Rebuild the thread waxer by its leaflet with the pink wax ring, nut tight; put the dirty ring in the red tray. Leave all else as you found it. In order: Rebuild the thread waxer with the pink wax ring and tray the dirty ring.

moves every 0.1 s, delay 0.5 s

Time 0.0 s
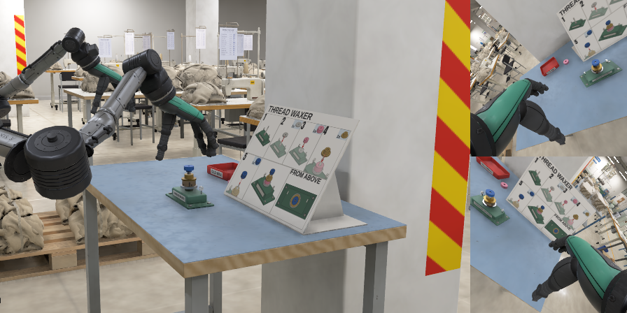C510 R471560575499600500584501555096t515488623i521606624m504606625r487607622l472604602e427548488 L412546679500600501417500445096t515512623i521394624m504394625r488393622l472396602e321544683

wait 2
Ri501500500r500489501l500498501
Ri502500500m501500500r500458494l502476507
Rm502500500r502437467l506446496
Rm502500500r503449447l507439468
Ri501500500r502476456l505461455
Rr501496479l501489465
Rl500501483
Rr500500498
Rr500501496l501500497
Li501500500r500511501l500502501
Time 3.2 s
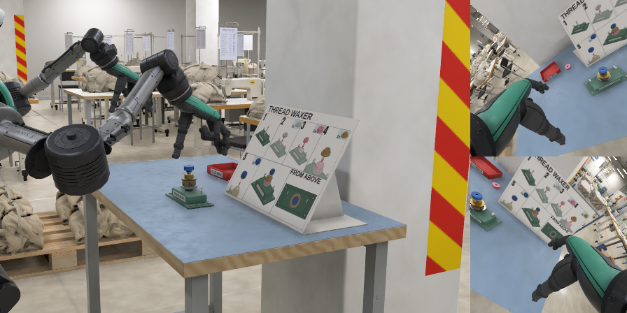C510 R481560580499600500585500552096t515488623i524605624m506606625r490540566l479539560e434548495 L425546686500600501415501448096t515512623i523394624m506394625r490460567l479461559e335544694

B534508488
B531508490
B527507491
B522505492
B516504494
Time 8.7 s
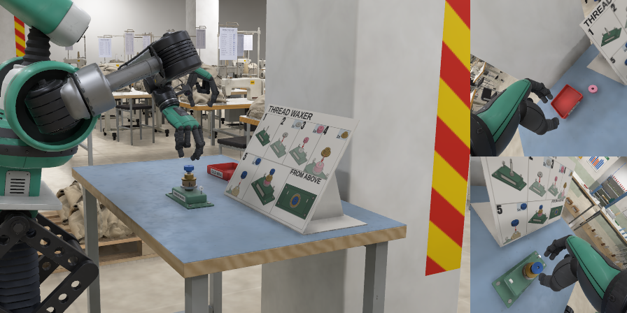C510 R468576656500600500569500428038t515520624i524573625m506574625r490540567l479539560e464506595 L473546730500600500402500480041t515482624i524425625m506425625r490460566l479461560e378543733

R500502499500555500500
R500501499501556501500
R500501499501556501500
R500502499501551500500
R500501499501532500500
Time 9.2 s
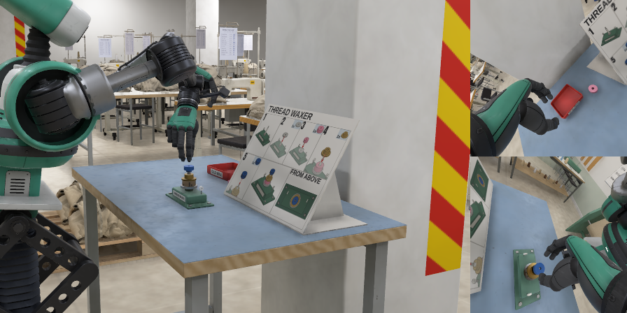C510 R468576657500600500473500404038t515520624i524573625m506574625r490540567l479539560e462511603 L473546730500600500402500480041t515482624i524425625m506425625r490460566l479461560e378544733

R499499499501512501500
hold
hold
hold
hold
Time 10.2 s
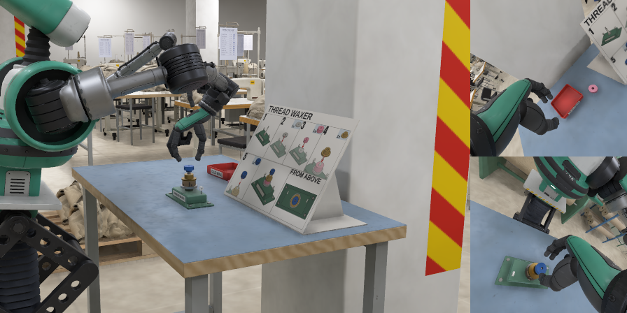C510 R468577657500600500401500484038t515520624i524573625m506574625r490540567l479539560e470514587 L473546730500600500402500480041t515482624i524425625m506425625r490460566l479461560e378544733

Rt500501500i500499500m500497500r500500499l501500500
Ri500501500
Rt500506499i500496499m500499500
Rt503529489i498485495m500489495r500501498l500500498
Rt504538482i498480493m499484492r500500497
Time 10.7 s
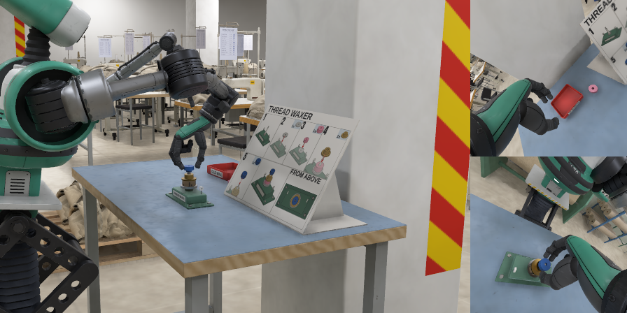C510 R468584658500600500402500483029t515525624i524568625m506569625r490540566l479539560e471517589 L473546730500600500402500480041t515482624i524425625m506425625r490460566l479461560e378544733

R499499500500496500500t504535484l501500497
R498499500500477500500t504534484r500500497l501500497
R497499500500456500500t504536482i496480493m500485494r500500497
R497499500499445500500m501486494l500500498
R498499498499443500500t498533484i497481493m501490495r500500497l500500498e483493528
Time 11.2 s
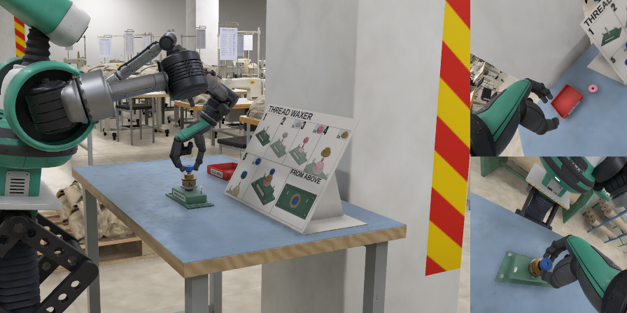C510 R468585658501600500402501483020t515530623i524566625m506565624r490540565l479539559e471518589 L473546730500600500402500480041t515482624i524425625m506425625r490460566l479461560e378544733

R498499497499443499500t493528487i498482494m502493497l500500498
R499499497499443499500t491524490i498485496m501495498r500501497l500501498
R499499497499443500500t494521492i498488497m501495498l500501498
R498499497499444500500t497519493i498490497m501495498
R498499497499444499500t499517494i498491497m501495498r499501499l500501499
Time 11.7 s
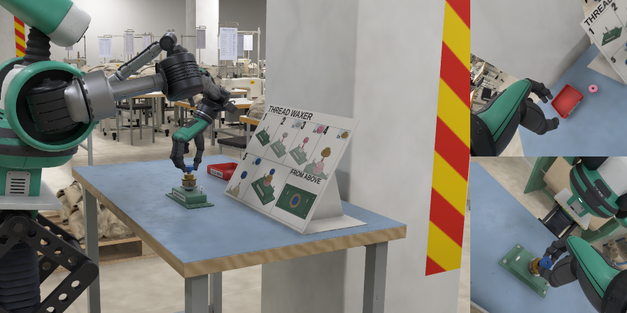C510 R468585659500600501424501435016t523533623i523567625m504560623r490540561l479539555e467519599 L473546731500600500402500480041t515482624i524425625m506425625r490460566l479461560e378544733

R498499497499444500500t499515495i498492497m501496498l500501499
R499499497499444500500t500515495i498492498r499501499e503479479
R500499497500444500500t500519493i498490497m500493497r500502499l500501499
R500499497500444500500t501522492i497488497m500492497
R500499497499444500500t502524491i497487496m500491497
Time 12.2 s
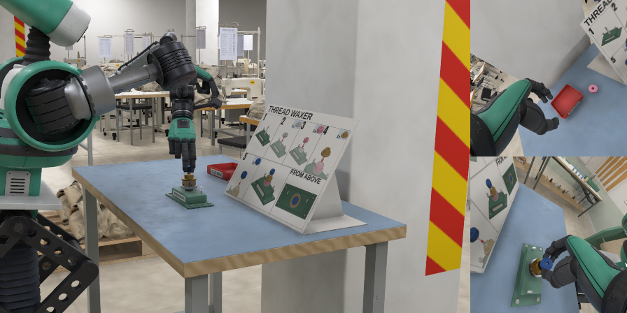C510 R468585658500600501519501402018t514531623i524565625m505564624r491541557l479540552e462512604 L473546730500600500402500480041t515482624i524425625m506425625r490460566l479461560e378544733

R501499497499444500500t502525490m500490496
R501499497500444500500e509495448
R501499497501444500500t502523491m500491497
R501499498500445500500
R501499498500449500500t501521492m500492497e504509455
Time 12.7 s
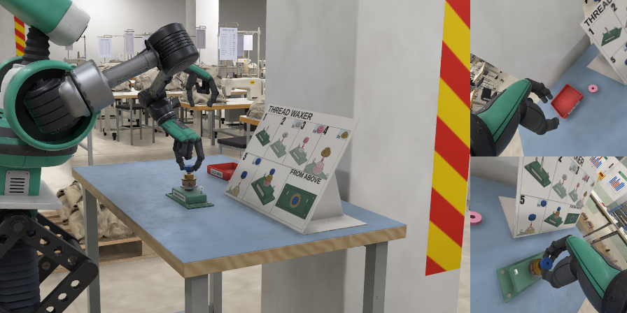C510 R468585658500600500594500467018t514531623i525565625m506564624r490543556l478542551e465503591 L473546730500600500402500480041t515482624i524425625m506425625r490460566l479461560e378543733

R501500499500454501500e499501469
R501499499501465501500t500511496i499493498m501495498
R501499499501482500500t500501500i500499500m500499500
Rt500499500i500501500m500501500
Rt500498500i499501500m500501500
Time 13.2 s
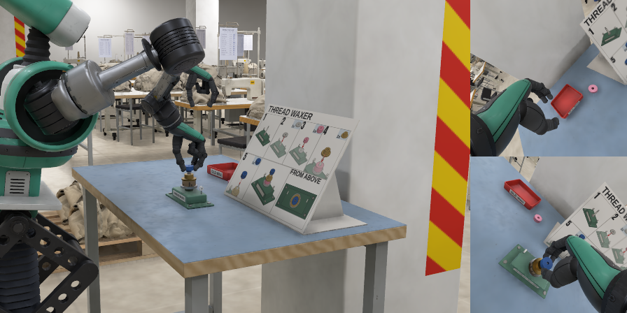C510 R468585657500600499576500565018t515532623i524565625m505564624r490543556l478542551e469502565 L473546730500600500402500480041t515482624i524425625m506425625r490460566l479461560e378544733

R499500500500509501500t500498500i499502500m500502500e502503501
R499500500500528501500t500498500i500502500m500503500e507514507
R499500500500543500500t500492500i500506499m500508500r500499502l500499501
R500500500501551499500t500492501i499506500m501507501r500498506l501498505
R499499501500555499500i499504500m501504501r500499505l500498504
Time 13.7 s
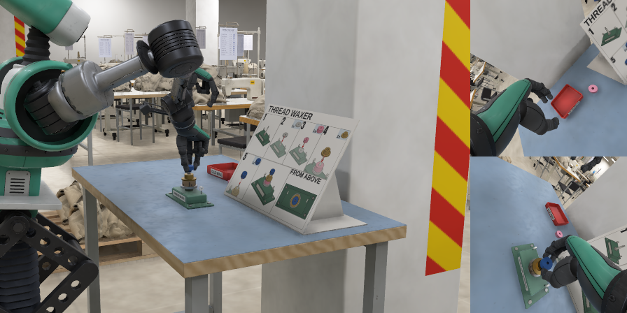C510 R468584657501600500535500594021t515530623i525567625m505565624r490543556l478542551e469503556 L473546730500600500402500480041t515482624i524425625m506425625r490460566l479461560e378544733

R498499502500556499500t500497501i499500501r500499503l501498504
R499499502500556499500i500499500r500500502l500499504 L500500500
R499500501500556500500r500500502
R499500501499556500500r500500502e487504546
R499500501499556500500r500500502l501500502
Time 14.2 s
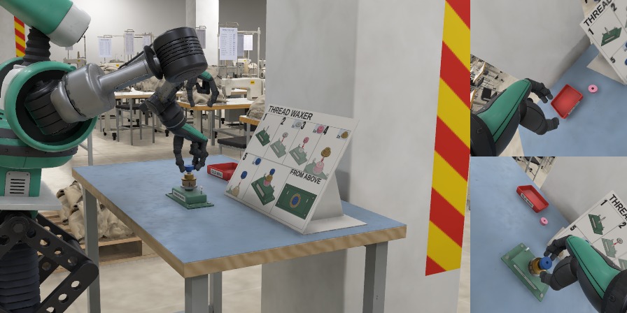C510 R468585657500600500580500561035t515524623i524573625m505573625r490542558l478541552e471506564 L473546730500600500402500480041t515482624i524425625m506425625r490460566l479461560e378544733

R499499501499556500500r500500502
R499500501500556500500r500500502
R500500501500556500500e493514521
R501501500500556500500r500499501e492507518
R501500500500555500500t500504500i500497500m500497500r500499501
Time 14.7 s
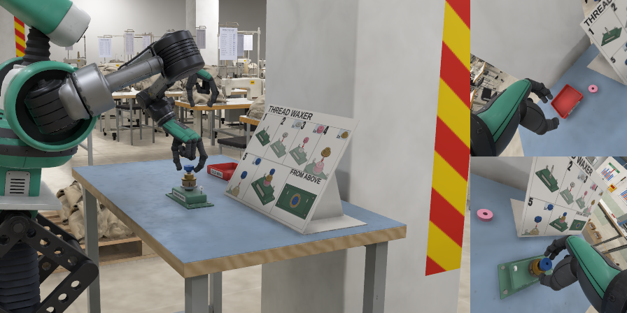C510 R468584657500600501588500452038t515521624i524574625m506574625r490541563l478539558e465508594 L473546730500600500402500480041t515482624i524425625m506425625r490460566l479461560e378543733

R500500501501555500500t500505500i500495500m500495500
R501499500501555500500t500505500i500495500m500495500
R502500499501555501500t500505500i500495500m500495500
R501500499501555501500t500504500i500495500m500495500e514503476
R501500499501556500500t501506498i500497499m500497499
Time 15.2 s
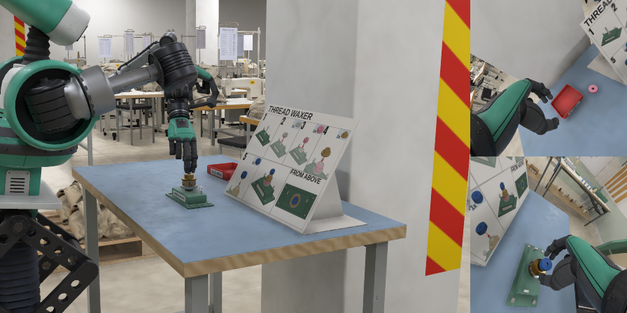C510 R468584658501600500512500401038t515521624i524574625m506574625r490541565l479539560e462513604 L473546730500600500402500480041t515482624i524425625m506425625r490460566l479461560e378543733

R501499499501551500500t502520493i499491497m500491496r500500497l500500498
R500499499501530500500t503526491i498488496m500489495
R499499500501505500500t503526490i498487496m499487494r500500497l501500497
R499498500501476500500t505528489i498486496m499486494r500500497l501501497
R498499501500454500500t504520493i498490497m500490496r500500497
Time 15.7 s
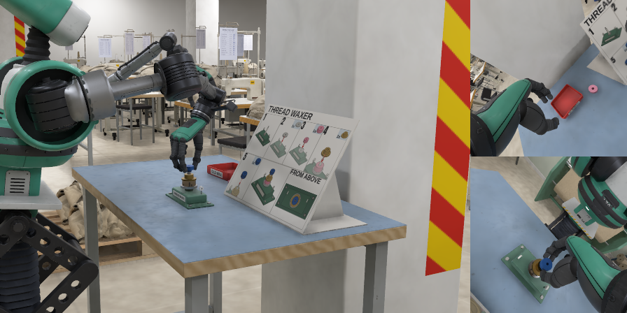C510 R468585658500600500421500439025t514527625i524567625m506566625r490540566l479539560e467519599 L473546730500600500402500480041t515482624i524425625m506425625r490460566l479461560e378544733

R498499501500445500500t503519493i498491497r500500497l500500498e483498534
R498498500500443500500t501519494m501492497r500500497l500500498
R499498499499443499500t500518494l500500498
R499499499499444499500t499516495i499491497m500493497r500501497l500501498
R499499499499444500500t499515495i499492498m500494497l500501498
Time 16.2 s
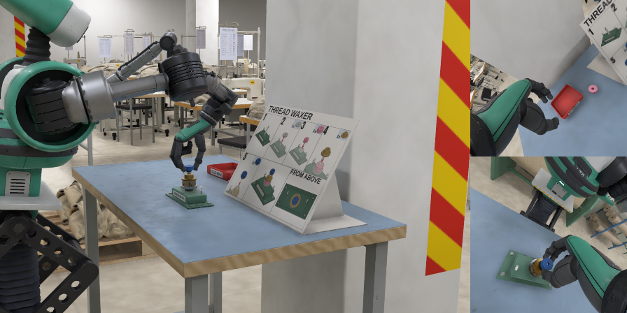C510 R468585658500600500405501468018t514531623i524564625m505564624r490540562l479539556e470519592 L473546730500600500402500480041t515482624i524425625m506425625r490460566l479461560e378544733

R499499499499443500500t499514496i499493498m500494498
R499498499500443499500t499513496r499501499l500501499e499479490
R499498498500443499500t499514496l500501499
R499499498499443500500i498492498m500493497r499501499
R500499498499443500500r500502499e505480472
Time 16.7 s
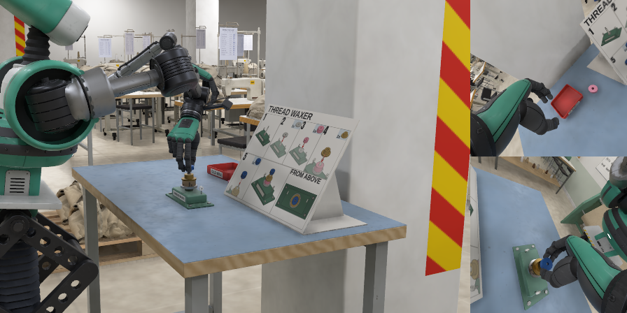C510 R468585658500600500479501402019t516530624i524565625m506564624r490540558l479540553e463516604 L473546730500600500402500480041t515482624i524425625m506425625r490460566l479461560e378543733

R500499498500443500500
R499498498500444500500
R499499498500444500500
R499499498500443500500
R499499498500443500500t498513496e508502447
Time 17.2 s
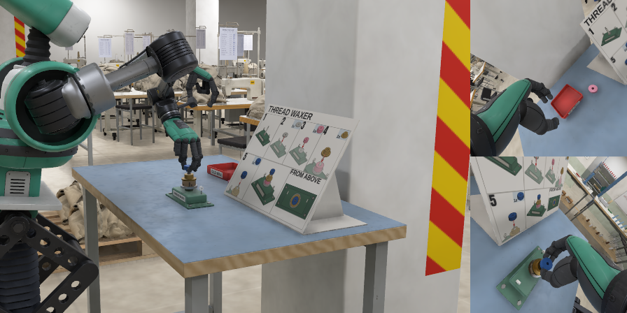C510 R468585658500600500574500433020t516530624i524565625m506565625r490542556l478542551e463507597 L473546730500600500402500480041t515482624i524425625m506425625r490460566l479461560e378544733

R499499498500444500500
R499499499501448500500
R499499498501452500500t499512497i499493498m500493498e498502469
R499499498501466500500t500506499i500497499m500497499
R499499499501484500500t501499500i500499500m500499500
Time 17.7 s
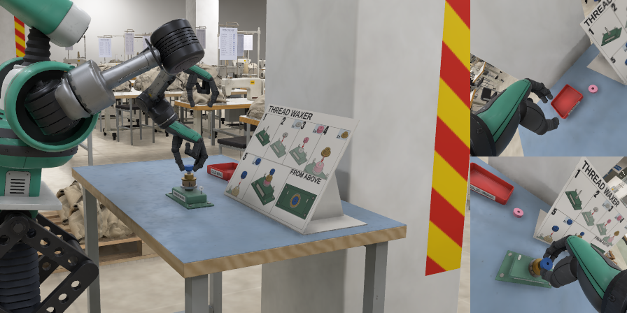C510 R468584657500600500595500530020t516530624i524565625m506565625r490543556l478542551e468502575 L473546730500600500402500480041t515482624i524425625m506425625r490460566l479461560e378544733

R499499499t501498500i500501500m500501500
Rt501498500i499502500
Rt500498500i499502500m500502500
Rt500497500i500503500m500503499
Rt500492500i500506500m500506499r500499502l500499501
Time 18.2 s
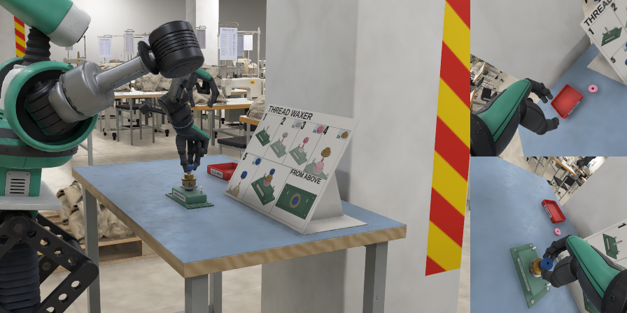C510 R468584657500600499539501592020t514531624i524566625m506566625r490543556l478542551e469503557 L473546730500600500402500480041t515482624i524425625m506425625r490460566l479461560e378544733

R500499500i500506500m500507500r500498506l501498505
Ri500503500m500503501r500498504l500499504
R500500500500508500500r500497504l500499503
R499500500500526500500i500499500r500498504l500500502e507514507
R499499500500542500500
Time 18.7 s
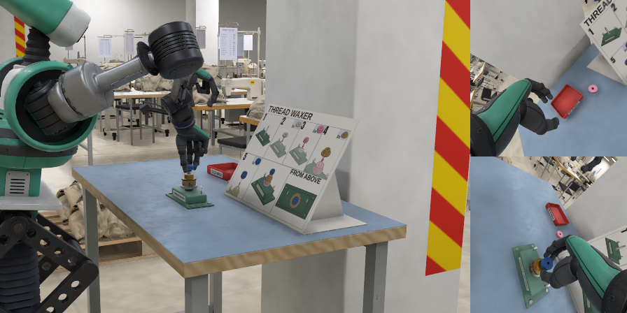C510 R468584657500600500535500594028t515527624i524570625m506570625r490543556l478542551e469504556 L473546730500600500402500480041t515482624i524425625m506425625r490460566l479461560e378544733

R500499501501551499500l501500502
R499500501500554499500r500501502
R499500501500556499500l500500502
R499500501500556499500l500500502
R499499501499556500500
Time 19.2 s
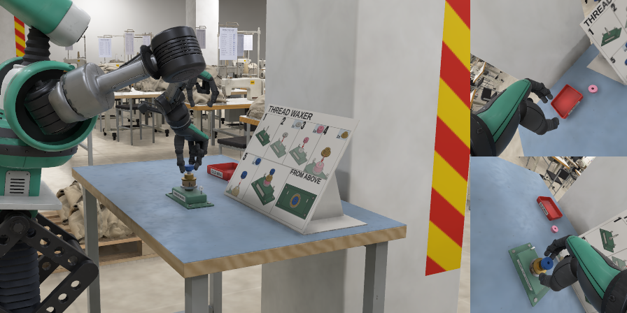C510 R468584657499600500558501582038t515521624i524574625m506574626r490539563l478540556e470506557 L473546730500600500402500480041t515482624i524425625m506425625r490460566l479461560e378544733

R499500501499556500500r500500501e487504547
R499500501499556500500
R499499501500556500500
R500500501500556500500e490514529
R500500501499556500500e489507525
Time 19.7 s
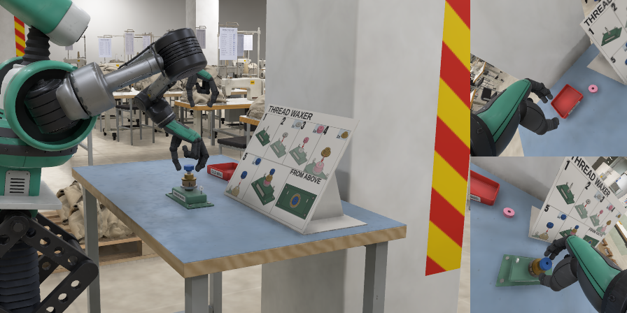C510 R468584657500600501600500494038t515521624i524574625m506574626r490540565l478540559e469506580 L473546730500600500402500480041t515482624i524425625m506425625r490460566l479461560e378544733

R500500501500556500500
R500500501501555500500t500501501i500497500m500497500
R501501500500555501500t500507501i500495500m500495500
R502500500500555500500t500504500i500495500m500494500e506510494
R502500499501555500500t500505500i500495500m500494500
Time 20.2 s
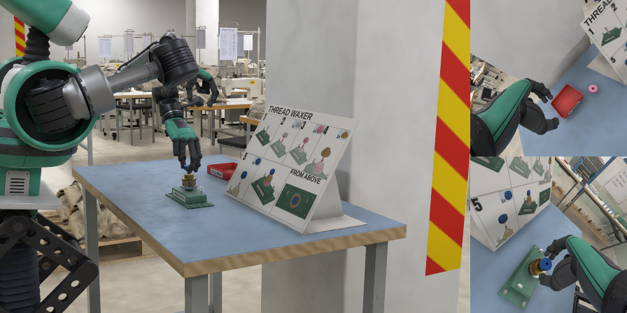C510 R468584658501600500544500410038t515521624i524574625m506574626r490540566l478540559e464511600 L473546730500600500402500480041t515482624i524425625m506425625r490460566l479461560e378543733

R501499499501555500500t500504500i500495500m500495500
R501498499501556500500t501512497i499495499m500495498r500500499
R500500499501552500500t503527490i498487496m500488494r500500497l501500498
R500499499501532501500t502522493i499490497m500490496
R500499500501508501500i499490497r500500497l501500497
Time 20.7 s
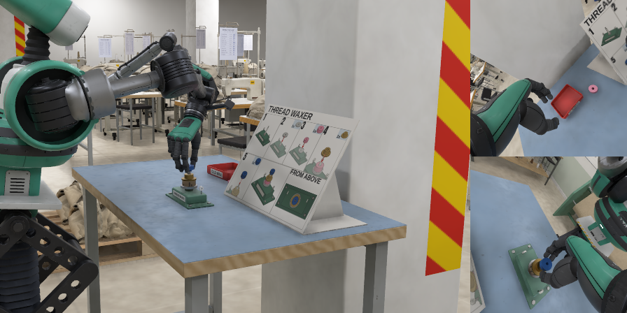C510 R468585658501600500437500423027t515526624i524568625m506568626r490540566l478540559e465519602 L473547730500600500402500480041t515482624i524425625m506425625r490460566l479461560e378544733

R499499500501479500500m500490496r500500497
R498499500501455499500t503516495i498492498m500491497r500500497l500500498e487499531
R498499500500445500500t502511497i499495499m500494498r500500497l500500498
R499499500499444500500m499495498r500500497l500500498
R499499500499444499500t501511497i499494498l500501498
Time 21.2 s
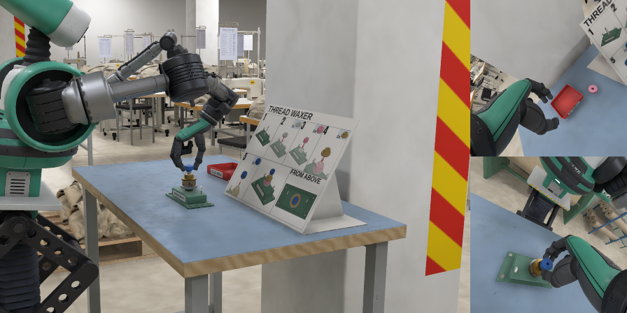C510 R468584658500600499402500482019t514530624i524565625m506565625r490540564l479540557e471519589 L473546730500600500402500480041t515482624i524425625m506425625r490460566l479461560e378544733

R499499499500443499500t500510497m500495498r500501497l500501498
R499499499500443500500t500509497i499494498m500496498l500501498e493483504
R499499499499443500500i499495499l500501498
R499499499499444499500t500512497i499494498m500495498r499501499
R500499499500444499500t500516496i499491498m500493498
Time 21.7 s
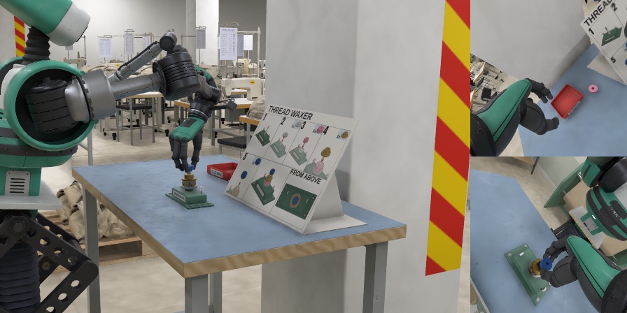C510 R468584658500600500448500415020t516530624i524566625m506565625r490540559l479540554e465519602 L473546730500600500402500480041t515482624i524425625m506425625r490460566l479461560e378544733

R500499499500444500500t500519494i499490497m500492497r500502499
R500499499500444500500m500491497
R500499499500445500500t500517495e506481467
R500499499500445499500t500514496i498492498m500492498
R500499499500444499500t500513496m500493498r499501500
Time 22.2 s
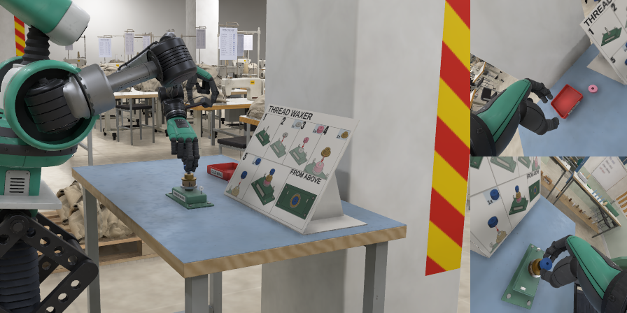C510 R468584658500600500548500412020t516530624i524566625m506565625r490541557l478541551e462511602 L473546730500600500402500480041t515482624i524425625m506425625r490460566l479461560e378543733

R500499499499444500500t501512497i499494499m500495498
R500499499499445500500t500510497
R500499499500446501500t500508498i499495499m501496498
R500499500500449501500t500507499i499496499m501496499e503508456
R500500500500453501500t500506499m500496499e499502469
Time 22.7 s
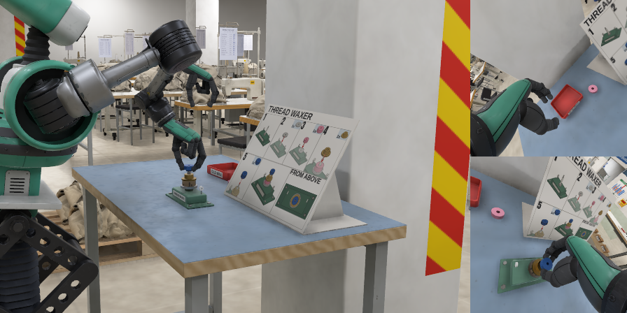C510 R468584658501600500600499498020t515530624i524565625m506564625r490543556l478542551e466502586 L473546730500600500402500480041t515482624i524425625m506425625r490460566l479461560e378543733

R500499500501466501500t500503499i500498499m500498499
R500499500501484501500t500500499i501500500m499500500
Rt500500499i500501500m500501500
Rt500499500i500502500m500502500
R499500500500511500500t500498500i500503500m500502500e502504503
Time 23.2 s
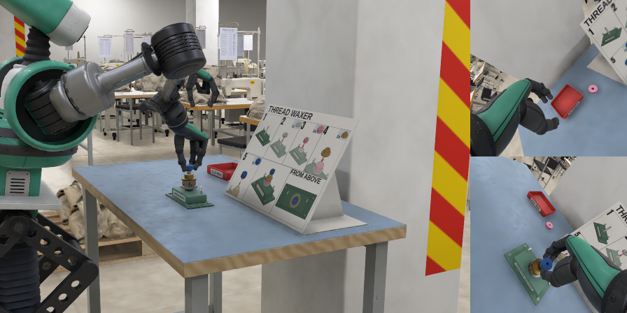C510 R468584657501600499555500584021t515530624i524566626m506565626r490543556l478542551e470504560 L473546730500600500402500480041t515482624i524425625m506425625r490460566l479461560e378544733

R499500500500531500500t500497500i500503500m500503500e507514509
R499500500500545500500t500493500i500506500m500506500r500498503l500499501
R500499500501552499500r500499503l501498505
R500499501500555499500t500495501r500498507l500499504
R499500501500556500500l500499503
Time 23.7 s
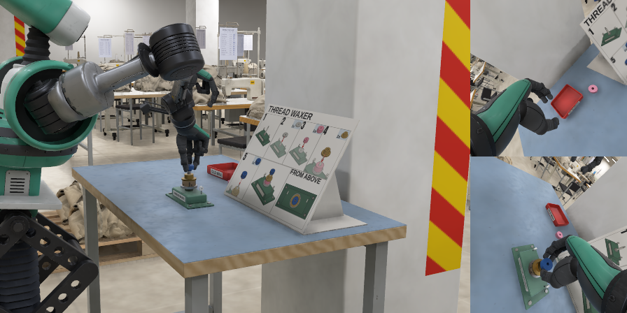C510 R468584657500600500536500593024t515528624i524567625m506567626r490543556l478542551e469504556 L473546730500600500402500480041t515482624i524425625m506425625r490460566l479461560e378543733

R499500501499556500500r500500504l500500502e489496555
R499500501499557499500t501500500r500500502
R499499501499557499500r500500502l501500502
R499500500499556500500e489512539
R500500500500556500500l500500502
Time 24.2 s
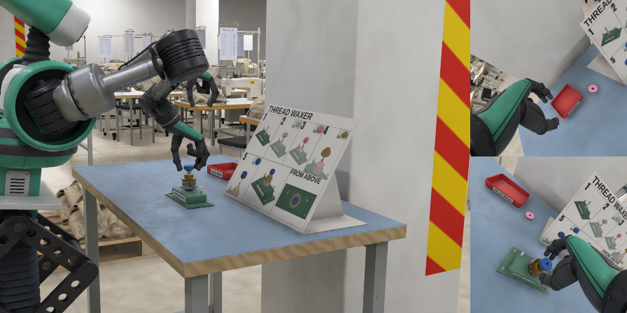C510 R468584657500600501595500531038t514521624i524574626m506574626r490541561l478540555e471507570 L473546730500600500402500480041t515482624i524425625m506425625r490460566l479461560e378544733

R500500501500556500500r500499501l500500502e488509528
R500500501500556501500
R500499501500555500500e495512515
R500500500500555500500
R501499500500555500500
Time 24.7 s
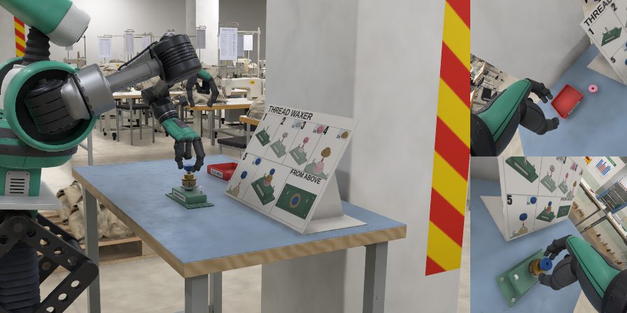C510 R468584658500600501574500433038t515520625i524574626m506574626r490541565l479539558e466509594 L473546730500600500402500480041t515482624i524425625m506425625r490460566l479461560e378544733

R501500499501555501500t500505500i500496500m501495500
R501500499501555500500t500506500i500494500m501494500
R501500499501556500500t500506500m500494500e515504475
R501500499501556500500t500505500i500494500m500494500
R501500499501549501500t500507498i499496499m500496498
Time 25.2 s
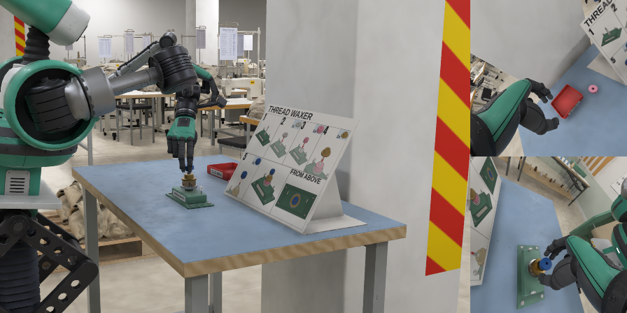C510 R468584658501600500479500402038t515520625i524574626m506574626r490540566l478539560e463515604 L473546730500600500402500480041t515482624i524425625m506425625r490460566l479461560e378543733

R500499499501528501500t500501500i500499500m500498500
Rt500504499i499497499m500497499
Rt502511497i499493498m500494498r500501498l501500498
Rt502517495i499492498m500492497r500500497
R500499499501493500500t502514496m499494498l501500497
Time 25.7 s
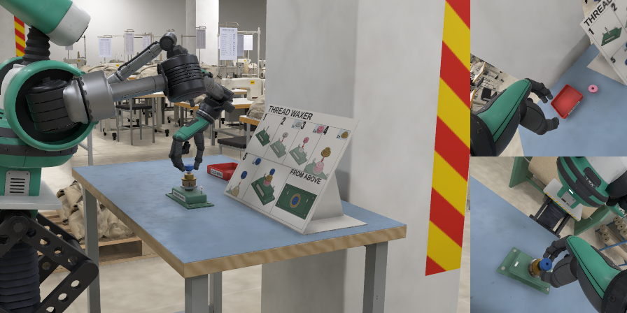C510 R468584658501600499405501468024t515528625i524567626m506566626r490540566l478539560e469520594 L473546730500600500402500480041t515482624i524425625m506425625r490460566l479461560e378544733

R500499499500472500500t502513497i499494499m499495499r500500497e491498522
R499499500500453499500t502511497m500496499r500500497l501500498
R499499501499446499500r500500497l501500498
R499499500499445500500t501508498i499495499m500498499r500500497l500500498
R499499500499444500500t500507498l500500498
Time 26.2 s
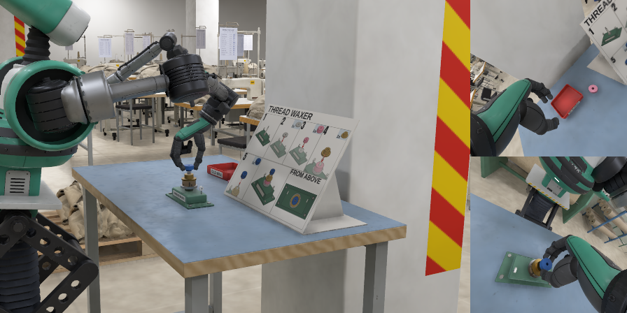C510 R468584658500600500402500481020t515530624i524565625m507563625r490540564l479540558e471520588 L473546730500600500402500480041t515482624i524425625m506425625r490460566l479461560e378543733

R499499500500444499500t499506498i500496499r500501497l500500498
R499500499500444499500m500498499l500501498e494483503
R499499499500444499500i500495499
R499499500499444499500t499507498r500501499l500501499
R500499500499445500500t500511497i499493498m500496498l500501499
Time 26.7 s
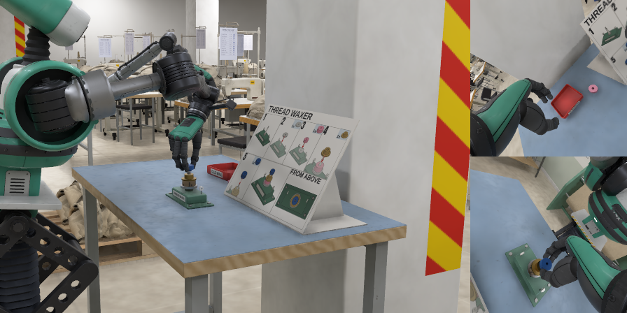C510 R468584658500600500452500412020t516530624i523566626m506563625r490540560l479540554e465519602 L473546730500600500402500480041t515482624i524425625m506425625r490460566l479461560e378544733

R500499499500445500500r500501499
R499499499500444500500t501512497i499492497m500495498r499501499e507482470
R499499499500444500500t501513497i499492498
R500499499500445500500t501514496m500494498r500501499
R500499499500445500500i498491498r500501499e509492454
